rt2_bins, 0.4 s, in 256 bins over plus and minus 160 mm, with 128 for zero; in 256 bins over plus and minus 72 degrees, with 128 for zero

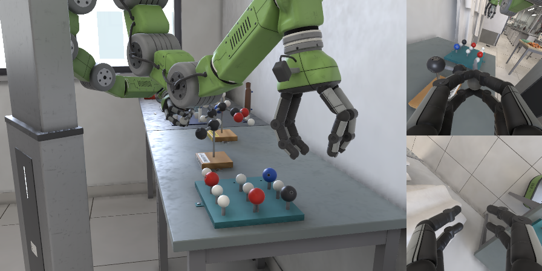R 64 -728 266, -1 -24 -97, -20 95 -24, 46, tips 18 -31 147, 18 31 146, -18 30 146, -18 -30 146. L 370 13 141, -30 -90 -32, -95 24 20, 0, tips 20 3 144, 18 -6 144, -18 -5 145, -18 4 144. Base. Camera -464 -1068 444, 63 73 -26, 76 -65 0

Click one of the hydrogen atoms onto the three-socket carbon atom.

0 128 128 128 128 128 128 162 128 128 128 128 128 128 128 128 128 128 128 128 131 134 68 123 153 139 255 128 128 128 128 128 128 128 128 128 128 128 128 128 128 128
